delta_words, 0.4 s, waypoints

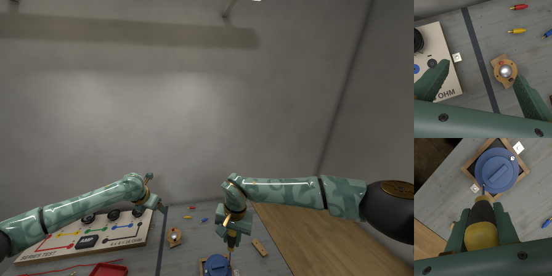R 84 487 320, -1 100 -2, -94 0 35, 29. L -234 509 472, 13 90 41, 94 2 -35, 88. Base. Camera 688, 0 35 94, 100 0 0

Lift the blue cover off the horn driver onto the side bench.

R left 1 down 3 away 1 tipaway 1 ccw 51 close 29 L away 1 B500500500
